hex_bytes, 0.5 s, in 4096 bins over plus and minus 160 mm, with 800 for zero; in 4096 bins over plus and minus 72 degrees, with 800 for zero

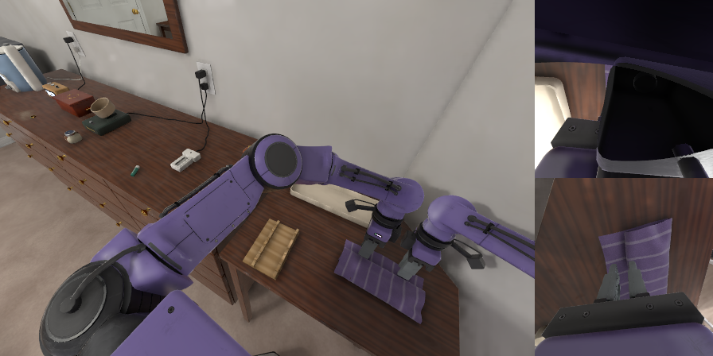R 373 594 243, -11 98 -17, -53 -20 -82, 19. L 285 594 302, -12 98 -16, -54 -20 -82, 21. Base. Camera 630, 0 71 71, 100 0 0

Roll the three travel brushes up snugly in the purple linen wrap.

7FB7DD8DB81F7FB800B2F7FE7E58CE81D7FD7FEB1A800800800
